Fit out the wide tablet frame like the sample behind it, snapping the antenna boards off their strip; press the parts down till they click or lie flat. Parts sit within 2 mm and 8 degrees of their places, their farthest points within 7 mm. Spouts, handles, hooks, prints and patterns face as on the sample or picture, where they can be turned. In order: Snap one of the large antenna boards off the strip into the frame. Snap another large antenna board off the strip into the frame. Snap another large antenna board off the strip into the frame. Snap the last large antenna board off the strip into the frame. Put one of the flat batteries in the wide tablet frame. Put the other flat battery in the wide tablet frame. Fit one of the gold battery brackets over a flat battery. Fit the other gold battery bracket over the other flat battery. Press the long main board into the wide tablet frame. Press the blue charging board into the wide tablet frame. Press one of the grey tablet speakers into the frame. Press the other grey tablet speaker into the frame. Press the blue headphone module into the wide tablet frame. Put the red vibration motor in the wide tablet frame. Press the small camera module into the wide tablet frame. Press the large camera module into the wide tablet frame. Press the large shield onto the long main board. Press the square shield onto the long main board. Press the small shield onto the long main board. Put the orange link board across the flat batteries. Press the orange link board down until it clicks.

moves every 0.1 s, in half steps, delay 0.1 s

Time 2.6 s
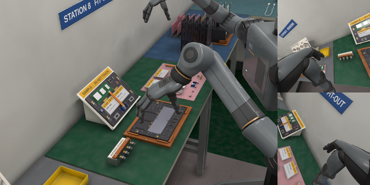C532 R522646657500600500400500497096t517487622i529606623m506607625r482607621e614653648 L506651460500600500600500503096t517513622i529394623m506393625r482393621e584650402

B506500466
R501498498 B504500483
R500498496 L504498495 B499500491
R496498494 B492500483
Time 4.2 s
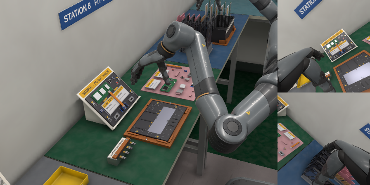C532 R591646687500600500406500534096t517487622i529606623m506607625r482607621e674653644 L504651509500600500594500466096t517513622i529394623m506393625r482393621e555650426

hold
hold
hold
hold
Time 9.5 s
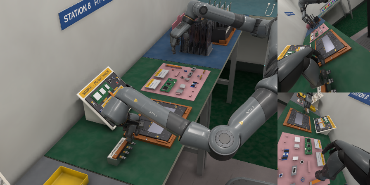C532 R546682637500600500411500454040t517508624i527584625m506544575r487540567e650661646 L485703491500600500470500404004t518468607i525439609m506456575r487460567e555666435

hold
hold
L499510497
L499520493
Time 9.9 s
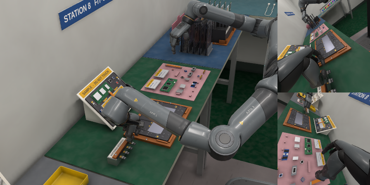C532 R546682637500600500411500454040t517508624i527584625m506544575r487540567e650661646 L485704490500600500470500404004t517468607i525439609m506456575r487460567e555666435

L499524493
L500520496
L501516498
L500514500
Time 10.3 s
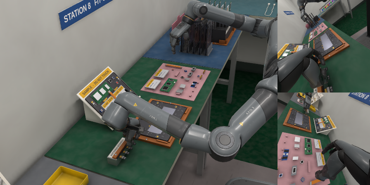C532 R546682637500600500411500454040t517508624i527584625m506544575r487540567e650661646 L485708489500600500470500404004t517468607i525439609m506456575r487460567e556667435

L500510500
L500506500
hold
hold
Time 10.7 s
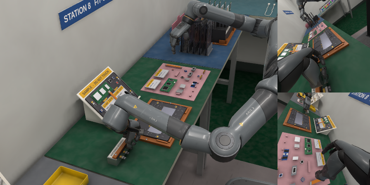C532 R546682637500600500411500454040t517508624i527584625m506544575r487540567e650661646 L485710489500600500470500405004t517468607i525439609m506456575r487460567e556668435

L500500500t500497500i500503500
Lt500495500i500505500
hold
Lt500496500i500505500
Lt500497500i500505500
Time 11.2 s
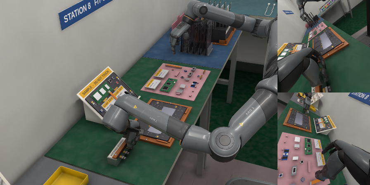C532 R546682637500600500411500454040t517508624i527584625m506544575r487540567e650661646 L485710489500600500470500404000t518464607i525443609m506456575r487460567e556668435

Li500505500
Lt500497500i500504500
Lt500496500
Lt500498500
Lt501496497i500506496m500500499r500500499
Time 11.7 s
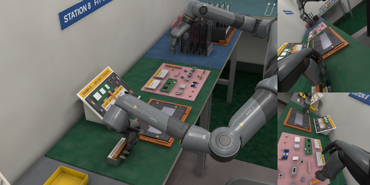C532 R546682637500600500411500454040t517508624i527584625m506544575r487540567e650661646 L485710489500600500470500404000t517460608i524449609m506456575r487460567e556668435

Lt501498499i500504498m500500497r500500497
Lt500498499
Lm500500497r500500497
Lm500500497r500500497
L500502500m500500497
Lr500499498
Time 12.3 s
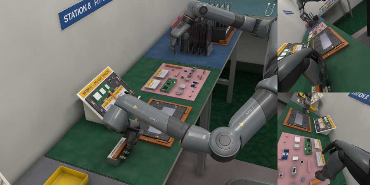C532 R546682637500600500411500454040t517508624i527584625m506544575r487540567e650661646 L485710489500600500470500404000t517461608i524450609m506456571r487460562e556668435

Lt501498499i500502499
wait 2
Lt500500499i500500499r500500501
L500498500t500503499i500496499m500500502r500501503
Lt500507500i501491500m500500505r500501505
Lt500508500i501490500m500500505r500501505
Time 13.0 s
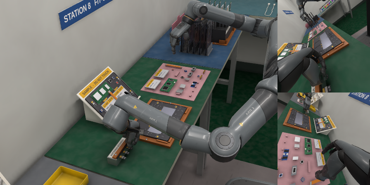C532 R546682637500600500411500454040t517508624i527584625m506544575r487540567e650661646 L485711489500600500470500404000t517461607i524449609m506456569r487459562e556668435

Lm500500504r500500503
Lt500502500
Li500499500
hold
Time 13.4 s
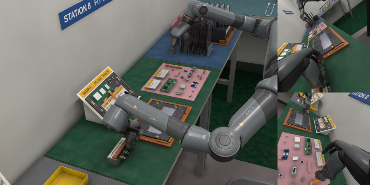C532 R546682637500600500411500454040t517508624i527584625m506544575r487540567e650661646 L485710489500600500470500404004t517468607i525439609m506456575r487460567e556668435

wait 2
L500492500
L500478500
L500466500
L502466501
L502476501
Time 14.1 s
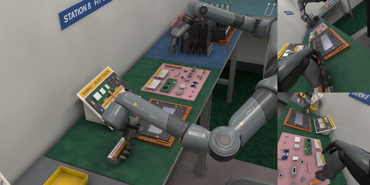C532 R546682637500600500411500454040t517508624i527584625m506544575r487540567e650661646 L484706489500600500471500404004t517468607i525439609m506456575r487460567e556667435

L500488500
hold
hold
hold
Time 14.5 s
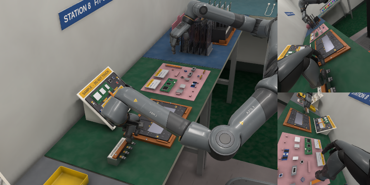C532 R546682637500600500411500454040t517508624i527584625m506544575r487540567e650661646 L485703489500600500470500404004t517468607i525439609m506456575r487460567e555666435

L500510500
L500522500
L501526498
L501522498
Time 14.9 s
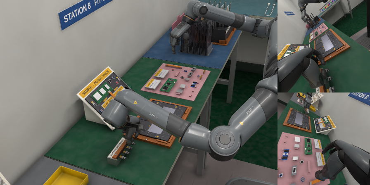C532 R546682637500600500411500454040t517508624i527584625m506544575r487540567e650661646 L485706489500600500470500404004t517468607i525439609m506456575r487460567e556667435

L500518500
L500514500499500502500
L500510500
L500506500
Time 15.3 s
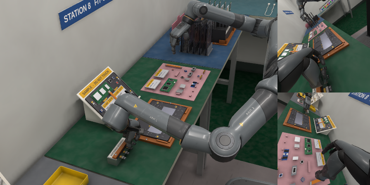C532 R546682637500600500411500454040t517508624i527584625m506544575r487540567e650661646 L485710489500600500470500404004t517468607i525439609m506456575r487460567e556668435

L500504500
hold
hold
Lt500497500i500503500
Lt500495500i499505500
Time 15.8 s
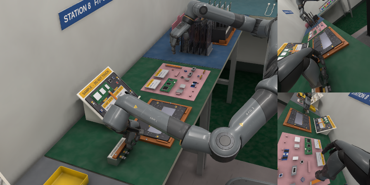C532 R546682637500600500411500454040t517508624i527584625m506544575r487540567e650661646 L484710489499600500470500404004t517468607i525439609m506456575r487460567e556668435

hold
Li499505500
Lt500497500i499505500
Li499505500
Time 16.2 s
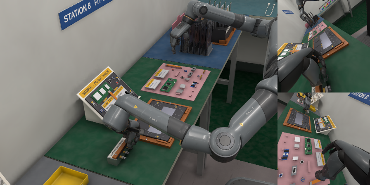C532 R546682637500600500411500454040t517508624i527584625m506544575r487540567e650661646 L484710489499600500470500404000t517463607i525445609m506456575r487460567e556668435

Lt500497500i499504500
Lt500497500
Lt500496500
Lt501498499i500503498
Lt501497498i500505497m500500497r500500497
Lt501499499i500503498
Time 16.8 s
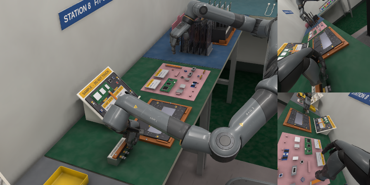C532 R546682637500600500411500454040t517508624i527584625m506544575r487540567e650661646 L484710489499600500470500404000t517460608i524449609m506456575r487460567e556668435

Lm500500497r500500497
L500498500m500500498r500500498
L498494504t500500499i500499499m500500499r500500499
L495490506t500505500i500494500m500500502r500500502
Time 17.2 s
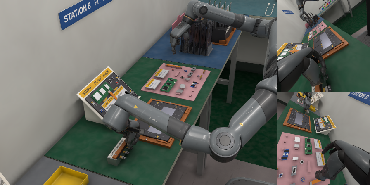C532 R546682637500600500411500454040t517508624i527584625m506544575r487540567e650661646 L484710489499600500470500404000t517461607i524450609m506456572r487460563e556668435

L494496508t500507500i501490500m500500504r500500504
L495502506t500507501
L497506503
L499508502t500502500
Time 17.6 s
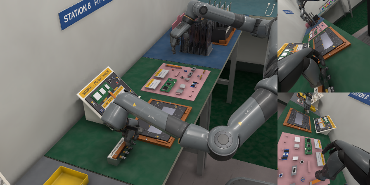C532 R546682637500600500411500454040t517508624i527584625m506544575r487540567e650661646 L483710490500600500470500404001t517466607i525441609m506456575r487460566e555668437

L500508500
hold
L500502500
Lt500496500i500502500
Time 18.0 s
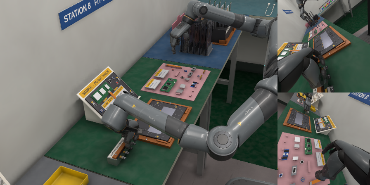C532 R546682637500600500411500454040t517508624i527584625m506544575r487540567e650661646 L483711491499600500470500404004t517468607i525439609m506456575r487460567e555668437

Lt500494500i499505500
hold
Lt500496500i499505500
Lt501501499i500501499
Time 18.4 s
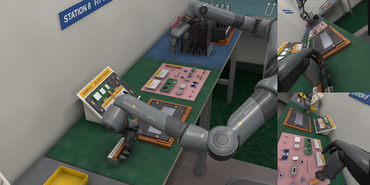C532 R546682637500600500411500454040t517508624i527584625m506544575r487540567e650661646 L483711491499600500470500404000t517465608i525443609m506456575r487460567e555668437

Lt501493496i499507496m500500498r500500498
Lt503486491i499513490m500500497r500500497
Lt504480488i499518487
Lm500500497r500500497
Lt504480488i499519487m500500497r500500497
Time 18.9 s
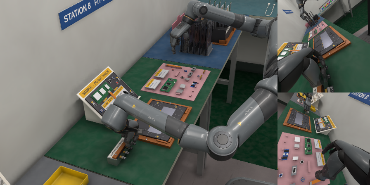C532 R546682637500600500411500454040t517508624i527584625m506544575r487540567e650661646 L483711491499600500470500404000t517465608i525443609m506456573r487460564e555668437

Lm500500497
Lm500500497r500500497
Lm500500497
hold
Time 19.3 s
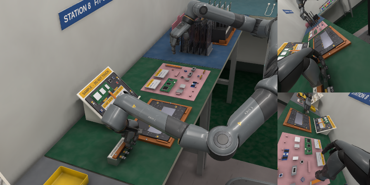C532 R546682637500600500411500454040t517508624i527584625m506544575r487540567e650661646 L483711491499600500471500404000t517465608i525444609m506456569r487460561e555668437

L500496500m500500497r500499497
L500492500
L500488500
L500484500m500499498r500499499
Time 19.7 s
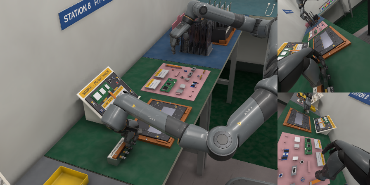C532 R546682637500600500411500454040t517508624i527584625m506544575r487540567e650662646 L483711491500600500471500404000t517465608i525444610m506456565r487459557e555668437

L500480500
L503488499
L500494500
hold
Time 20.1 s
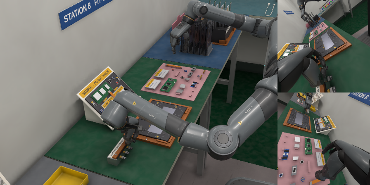C532 R546682637500600500411500454040t517508624i527584625m506544575r487540567e650661646 L483707491499600500470500404000t516465608i525444610m506455564r487458557e555667437

hold
hold
L505488509t504481489i499517487r500499499
L512476523t503485491i499514490
L524478554t503487493i499512492
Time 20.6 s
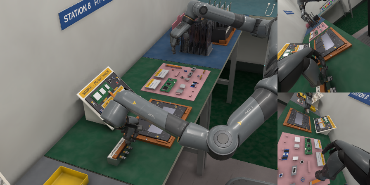C532 R546682637500600500411500454040t517508624i527584625m506544575r487540567e650661646 L484706492499600500470500404000t516465608i525444610m506455564r486457556e555667437

L536486586t503489494i499511493
L543494605t502490495i499509494
L548500613501500498500t502491495
L549502616t502492496i499508495
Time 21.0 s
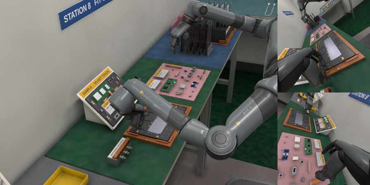C532 R546682637500600500411500454040t517508624i527584625m506544575r487540567e650661646 L490703508499600500470499405000t516465608i525444610m506455564r486457556e554670440

L547500615
L549502616t502493496i499507495
L550502619
L549504616i499506496
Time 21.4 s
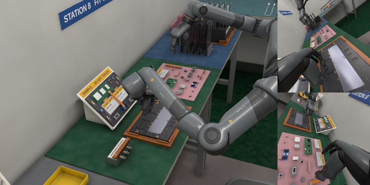C532 R546682637500600500411500454040t517508624i527584625m506544575r487540567e650661646 L501704534500600500470500405000t516465608i525444609m506455564r486457556e552674450

L547506611
L541518595
L531532573
L518536539
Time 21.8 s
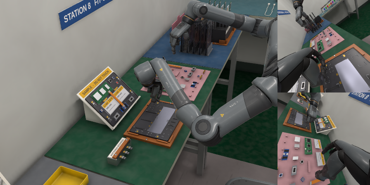C532 R546682637500600500411500454040t517508624i527584625m506544575r487540567e650661646 L511706559500600499470499405000t516466608i525444609m506455564r486457556e549677464

L506532511
L501520498
L499508497501500498500
hold
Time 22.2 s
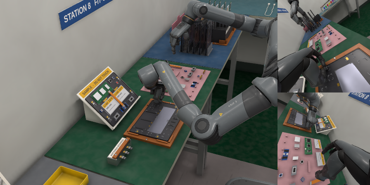C532 R546682637500600500411500454040t517508624i527584625m506544575r487540567e650661646 L514713564500600500470500405000t516465608i525444609m506455564r486457556e551679467

L499498502
hold
L502504501500498500500
L501508503
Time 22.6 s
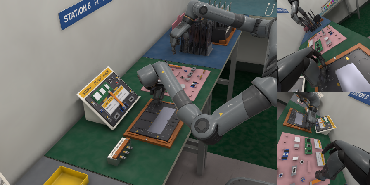C532 R546682637500600500411500454040t517508624i527584625m506544575r487540567e650661646 L513713564500600500470500405000t516465608i525444609m506455564r486457556e550679467

L501508503500496500500
L500506500
L501506498500496500500
L498504499
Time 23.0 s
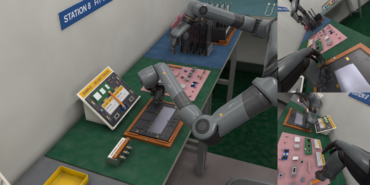C532 R546682637500600500411500454040t517508624i527584625m506544575r487540567e650661646 L514715564500600500473500404000t516465608i525444609m506455564r486457556e551680467

hold
L500500500
hold
hold
Lt502494497i500504498
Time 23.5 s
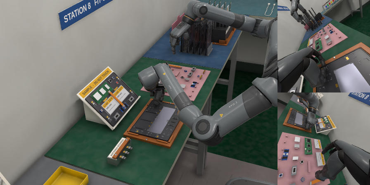C532 R546682637500600500411500454040t517508624i527584625m506544575r487540567e650661646 L514715564500600500473500404000t516465608i525444609m506455564r486457556e551680467

Lt501498499i500501499
Lt500501500i500499500
L500498500t500502500
Lt500503500i500498500
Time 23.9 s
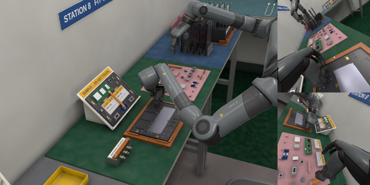C532 R546682637500600500411500454040t517508624i527584625m506544575r487540567e650661646 L514715564500600500473500404000t517465608i525444609m506455564r486457556e551680467

Lt500503500i500496500m500501503r500501503
Lm500500506r500502506
Lm500500506r500502507
Lm500500506r500502507
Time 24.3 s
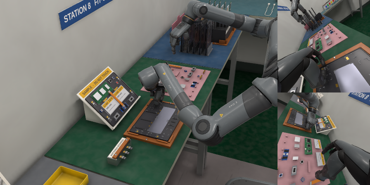C532 R546682637500600500411500454040t517508624i527584625m506544575r487540567e650661646 L514715564500600500473500404004t517468608i525440609m506456566r487458559e551680467

Lt501500500m500501505r500501505
Lm500501504
Lm500500503
L500496500r500500501
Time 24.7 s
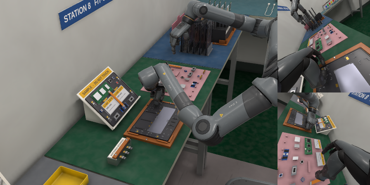C532 R546682637500600500411500454040t517508624i527584625m506544575r487540567e650661646 L514715564500600500473500404004t517469608i525439609m506456573r487460566e551680467

L500482500m500500501
L498466495
L488454468
L477452439
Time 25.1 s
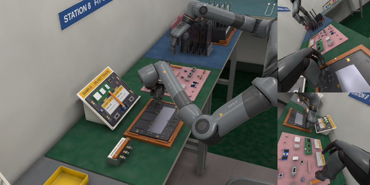C532 R546682637500600500411500454040t517508624i527584625m506544575r487540567e650661646 L513711564500600500473500404004t517469608i525439609m506456575r487460567e550679467

L465464412500502500500
L457480395
L453490389
L454496387
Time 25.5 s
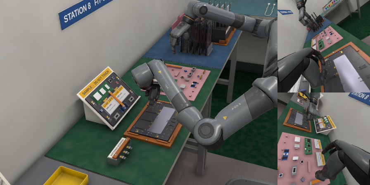C532 R546682637500600500411500454040t517508624i527584625m506544575r487540567e650662646 L505703543500600500473500404004t517469608i525439609m506456575r487460567e551675452

L454496392499502502500e509478445
L453494394
L452494391
L454496392498502499500
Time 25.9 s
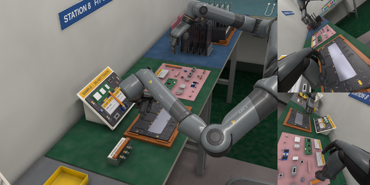C532 R546682637500600500411500454040t517508624i527584625m506544575r487540567e650662646 L496702522499600501472500404004t517469608i525439609m506456575r487460567e553671443

L455496390
L457496395500502500500
L461498406
L465502421
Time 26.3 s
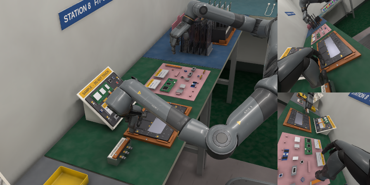C532 R546682637500600500411500454040t517508624i527584625m506544575r487540567e650662646 L486701498500600501471501404004t517469608i525439609m506456575r487460567e554667437

L477512448
L487518470498502499500
L495512487
hold
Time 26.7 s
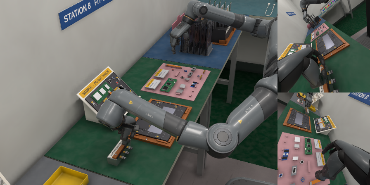C532 R546682637500600500411500454040t517508624i527584625m506544575r487540567e650662646 L481703485500600501470501404004t517469608i525439609m506456575r487460567e554665436

hold
L500510500
L499522502
L499528502
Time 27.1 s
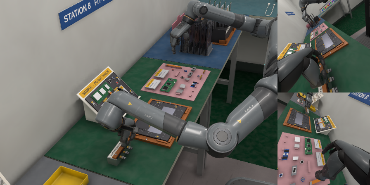C532 R546682637500600500411500454040t517508624i527584625m506544575r487540567e650661646 L480706484500600500470500405004t517469608i525439609m506456575r487460567e553665437

L500526500
L500520500
L500514500
L500510500
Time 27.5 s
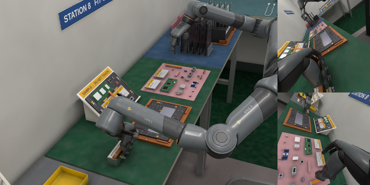C532 R546682637500600500411500454040t517508624i527584625m506544575r487540567e650661646 L480710484500600500470500405004t517469608i525439609m506456575r487460567e554666437

L500506500
L500502500
hold
L500500500t500495500i500505500
hold
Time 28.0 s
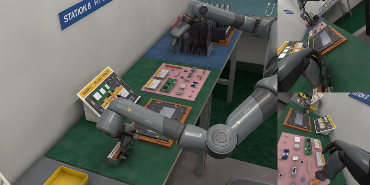C532 R546682637500600500411500454040t517508624i527584625m506544575r487540567e650661646 L480711484500600500470500405003t517468608i525440609m506456575r487460567e554667438

Lt500495500
Lt500496500i500505500
Lt501497498i500504498
Lt501490493i499511493m500500497r500500497
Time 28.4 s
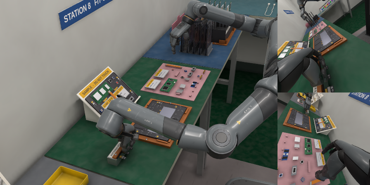C532 R546682637500600500411500454040t517508624i527584625m506544575r487540567e650661646 L480711484500600500470500405000t517465609i525444610m506456575r487460567e554667438

Lt503482488i499516487
Lt503480488i498518487m500500497r500500497
Lt504479488i499519487m500500497r500500497
Lm500500497r500500497
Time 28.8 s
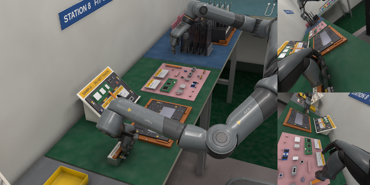C532 R546682637500600500411500454040t517508624i527584625m506544575r487540567e650662646 L480711484500600500470500405000t517465608i525444609m506456572r487460564e554667438

Lm500500497r500500497
Lm500500497r500500497
hold
L500498500i499519486m500500497r500499497
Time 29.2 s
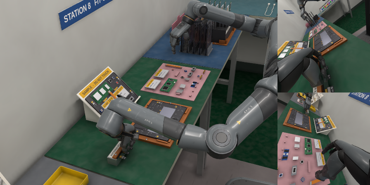C532 R546682637500600500411500454040t517508624i527584625m506544575r487540567e650661646 L480711484500600500470500405000t517465608i525444610m506456568r487460560e554667438

L500494500
L500490500m500500497
L500486500r500499499
L500482500
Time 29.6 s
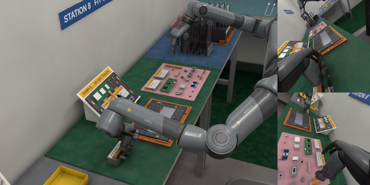C532 R546682637500600500411500454040t517508624i527584625m506544575r487540567e650662646 L480710484500600500470500405000t517465609i525444610m506456565r487459557e554667437

L503486499t504479487m500499499r500499499
L500492500500500500500
L500498500
hold
